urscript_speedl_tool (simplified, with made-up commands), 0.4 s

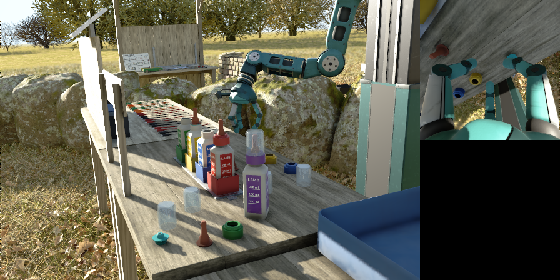R 107 337 1414, 0 100 0, 72 0 69, 56, tips 0 -36 152, 32 18 153, -31 18 152. Base. Camera 1250, -1 26 97, 100 5 0

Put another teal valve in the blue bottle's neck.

speedl(in_tool([0.041, 0.147, 0.121, -0.01, 0.01, 0.02]), a=5)
rq_move(158)
set_thumb([0.000, 0.000, 0.000])
set_index([0.000, 0.000, 0.000])
set_middle([0.000, 0.000, 0.000])
set_base([0.000, 0.000, 0.000])
